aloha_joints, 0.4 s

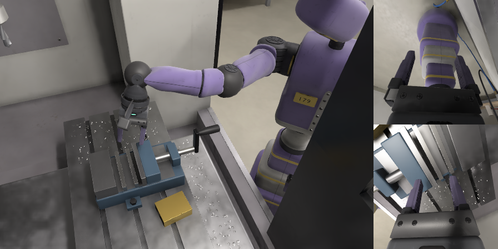R joints 106 8 82 53 -76 -90 -87, 462 -408 591, 36 -2 -93, 41 -89 18, 46. L joints 30 21 -50 118 36 -115 62, 273 50 362, 0 0 -100, 0 -100 0, 68. Torso joints 353. Camera 861 -52 1210, -61 -29 -74, -44 90 0
[0.528, 0.358, -0.865, 2.062, 0.625, -2.016, 1.074, 1.00, 1.842, 0.144, 1.430, 0.930, -1.331, -1.568, -1.525, 0.67, 0.353]

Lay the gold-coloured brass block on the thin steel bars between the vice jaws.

[0.535, 0.353, -0.861, 2.073, 0.631, -2.033, 1.081, 1.00, 1.834, -0.094, 1.409, 0.941, -1.431, -1.526, -0.816, 0.83, 0.349]
